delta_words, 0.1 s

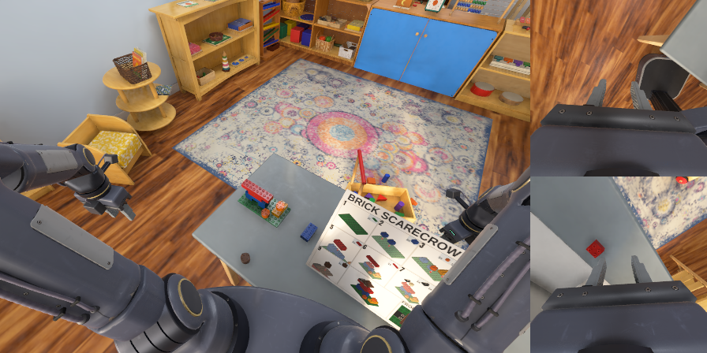R 559 678 280, 0 100 0, 94 0 35, 46. L -415 581 321, 0 100 0, 98 0 -19, 45. Base. Camera 768, 0 78 62, 100 0 0

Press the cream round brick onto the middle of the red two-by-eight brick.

R right 38 down 4 near 43 cw 5 L right 0 B500500500
